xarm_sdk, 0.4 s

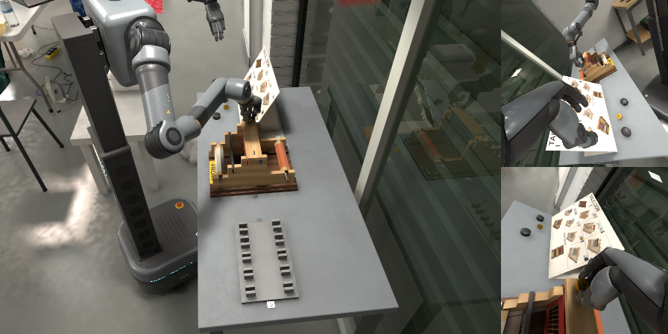R 392 -246 211, 0 0 -100, 86 51 0, 19, tips 15 28 123, 25 65 125, 6 62 125, -13 41 58. L 513 237 336, 7 -8 -99, 16 98 -7, 52, tips 17 -12 124, 27 -81 125, 6 -81 125, -13 -40 66. Base. Camera -240 -1259 1105, 38 60 -70, 85 -53 0
right.set_servo_cartesian([391.7, -246.1, 211.4, -180.0, 0.1, 120.3])
right.set_gripper_position(167)
right.move_thumb(15.5, 27.7, 123.4)
right.move_index(25.1, 64.6, 125.0)
right.move_middle(5.6, 61.6, 124.5)
right.move_ring(-13.4, 41.5, 58.2)
left.set_servo_cartesian([513.0, 236.8, 335.6, -176.0, 4.7, 171.2])
left.set_gripper_position(461)
left.move_thumb(16.8, -12.4, 123.7)
left.move_index(26.7, -81.2, 124.7)
left.move_middle(5.6, -80.9, 124.7)
left.move_ring(-13.1, -40.2, 66.2)
base.move(0.0, 0.0, 0.0)

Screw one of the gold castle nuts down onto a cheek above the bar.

right.set_servo_cartesian([390.7, -245.3, 210.6, -180.1, -0.2, 72.6])
right.set_gripper_position(47)
right.move_thumb(18.1, 30.0, 123.5)
right.move_index(25.1, 61.6, 123.9)
right.move_middle(5.6, 61.7, 124.4)
right.move_ring(-13.5, 41.0, 60.5)
left.set_servo_cartesian([512.7, 237.7, 335.7, -176.0, 4.8, 171.2])
left.set_gripper_position(459)
left.move_thumb(16.7, -12.6, 123.7)
left.move_index(26.7, -81.4, 124.7)
left.move_middle(5.6, -80.8, 124.7)
left.move_ring(-13.4, -40.2, 65.6)
base.move(-0.2, 0.0, 0.0)
